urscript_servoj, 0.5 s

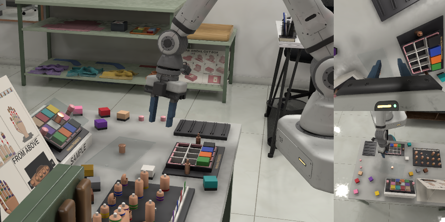R joints 19 25 122 15 27 99, 502 -128 72, 14 8 -99, -75 66 -5, 46. Torso joints 481. Camera 744 1344 606, -16 -93 -32, -99 16 3
servoj([0.3396, 0.4429, 2.1337, 0.2618, 0.4723, 1.7230])
rq_move(147)
set_torso([0.481])

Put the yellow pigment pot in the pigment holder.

servoj([0.4032, 0.6760, 1.7100, 0.4027, 0.5228, 1.9656])
